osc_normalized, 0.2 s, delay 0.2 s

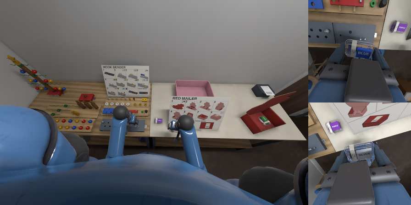R 348 -96 162, 19 5 -98, 1 -100 -5, 81. L 348 215 162, 19 0 -98, 0 -100 0, 81. Base. Camera 99 12 848, 53 8 -84, 16 -99 0

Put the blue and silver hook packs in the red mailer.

[0.000, 0.000, 0.000, 0.000, 0.000, 0.000, -0.67, 0.000, 0.000, 0.000, 0.000, 0.000, 0.000, -0.68, -0.005, -0.144, 0.013]
